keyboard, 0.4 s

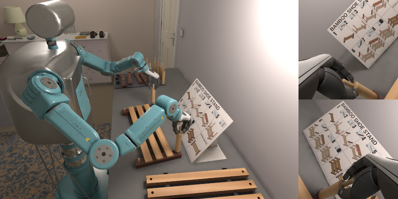R 149 579 605, 0 100 0, 86 0 52, 21, tips 15 29 124, 21 65 125, 4 65 125. L 30 580 1020, 0 100 0, -100 0 -5, 20, tips 15 -29 124, 21 -63 125, 4 -65 125. Base. Camera 767, 0 55 83, 100 0 0

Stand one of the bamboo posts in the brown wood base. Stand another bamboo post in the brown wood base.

R> x11 thumb 0 5 0 index 0 -6 0 middle 0 -6 0 L> f1 x12 thumb 0 -5 0 index 0 7 0 middle 0 6 0
